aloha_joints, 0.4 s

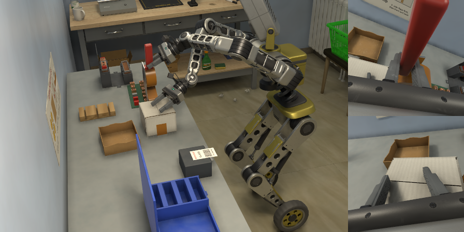R joints 123 -7 -144 86 32 -37 132, 631 52 120, 89 26 -38, 28 -96 0, 66. L joints 127 1 -114 72 -108 55 88, 631 -57 290, 88 -10 -47, -3 -99 16, 22. Torso joints 280. Base. Camera 980 1715 1096, -21 -83 -52, -96 28 -6
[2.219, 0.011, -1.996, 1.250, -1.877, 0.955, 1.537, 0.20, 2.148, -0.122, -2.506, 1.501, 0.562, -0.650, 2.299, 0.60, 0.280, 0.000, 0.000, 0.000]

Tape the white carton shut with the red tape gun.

[2.234, 0.113, -1.979, 1.312, -1.875, 0.928, 1.536, 0.09, 2.141, -0.125, -2.509, 1.494, 0.571, -0.634, 2.294, 0.60, 0.280, 0.000, 0.000, 0.000]
